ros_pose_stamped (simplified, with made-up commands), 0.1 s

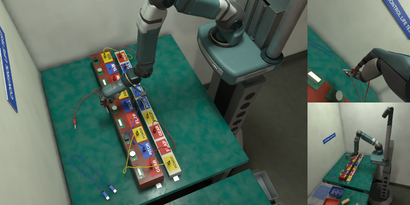R 616 -3 157, 43 -6 -90, 90 4 43, 3, tips 16 34 124, 16 58 125, 7 45 63. Base. Camera 689 729 1226, -21 -51 -83, -92 38 0
pose: {position: {x: 0.6159, y: -0.0035, z: 0.1575}, orientation: {x: 0.681, y: 0.698, z: 0.132, w: 0.180}}
gripper: {position: 0.0026}
thumb: {thumb_x: 0.0158, thumb_y: 0.0342, thumb_z: 0.1241}
index: {index_x: 0.0158, index_y: 0.0583, index_z: 0.1253}
middle: {middle_x: 0.0067, middle_y: 0.0452, middle_z: 0.0625}
base: {forward: 0.0000, left: 0.0000, turn_left: 0.000}

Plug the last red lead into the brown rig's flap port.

pose: {position: {x: 0.5986, y: 0.0119, z: 0.1639}, orientation: {x: 0.632, y: 0.732, z: 0.116, w: 0.228}}
gripper: {position: 0.0000}
thumb: {thumb_x: 0.0148, thumb_y: 0.0402, thumb_z: 0.1221}
index: {index_x: 0.0168, index_y: 0.0533, index_z: 0.1233}
middle: {middle_x: 0.0067, middle_y: 0.0454, middle_z: 0.0632}
base: {forward: -0.0001, left: 0.0000, turn_left: 0.000}
